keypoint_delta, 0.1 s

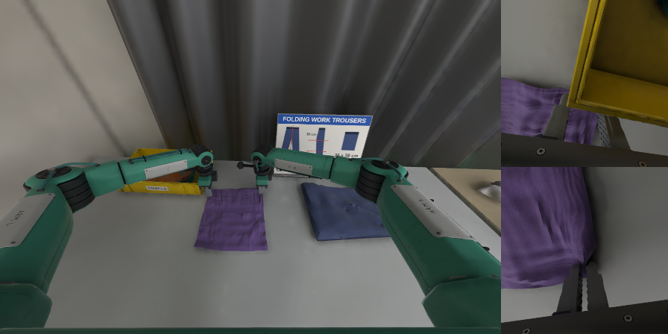R 47 614 517, 0 100 0, -2 0 100, 7. L -187 610 509, 1 100 0, 0 0 100, 31. Base. Head 0 42. Camera 628, 0 67 74, 100 0 0

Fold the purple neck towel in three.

R500504500501500504501500495 L501502500 B500500500
